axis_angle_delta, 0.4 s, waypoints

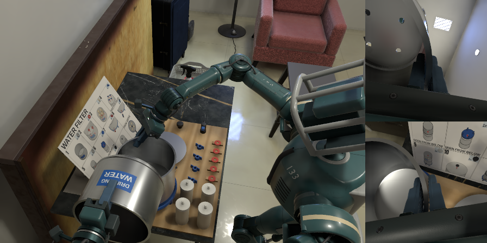R 630 -87 963, 53 38 -76, 52 -85 -7, 10. L 569 254 1175, 0 -100 0, 0 0 100, 7. Base. Camera 333 682 1836, 12 -72 -69, -98 -20 3

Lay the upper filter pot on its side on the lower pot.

right position: -0.2 0.1 -0.4; rotation: 0.79 0.57 -0.21 1.2; gripper: 0.0
left position: -0.1 0.0 0.2; rotation: -0.99 -0.11 0.00 0.6; gripper: 0.0
base: 0.0 0.0 0.0
